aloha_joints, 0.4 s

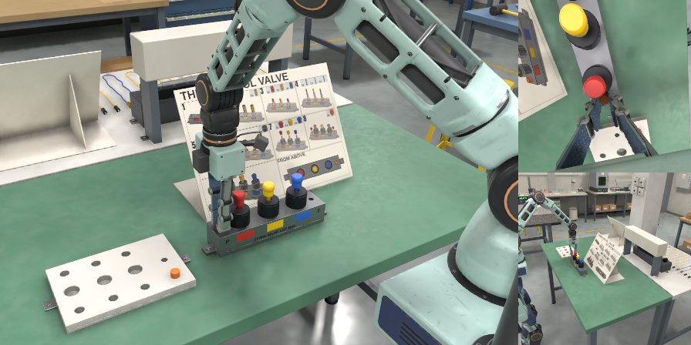R joints -39 47 -26 97 29 42 89, 521 184 73, 1 0 -100, -100 0 -1, 17. Torso joints 444. Base. Camera -267 583 695, 74 -46 -50, -52 -86 2
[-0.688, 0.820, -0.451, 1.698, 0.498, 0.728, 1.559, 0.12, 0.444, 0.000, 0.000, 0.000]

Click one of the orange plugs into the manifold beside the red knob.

[-0.689, 0.820, -0.452, 1.695, 0.496, 0.732, 1.561, 0.20, 0.445, 0.000, 0.000, 0.000]
